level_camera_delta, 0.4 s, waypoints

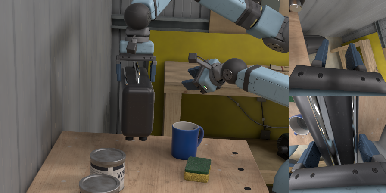R -13 336 1361, 1 100 -8, -100 0 -7, 86. L 161 366 1480, -65 33 69, 40 -61 68, 40. Camera 574, 1 28 96, 100 -4 0

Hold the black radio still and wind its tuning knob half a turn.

R515455510499529500490 L492507488539474486500
